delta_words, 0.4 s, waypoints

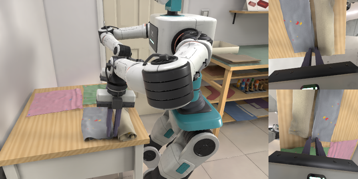R -127 449 819, -30 95 -7, -93 -31 -21, 18. L -82 448 602, -14 99 -3, 97 14 22, 14. Base. Camera 1270, 0 41 91, 100 0 0

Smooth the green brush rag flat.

R right 4 up 18 away 1 tipright 2 open 1 L up 17 tipaway 1 tipright 1 open 5
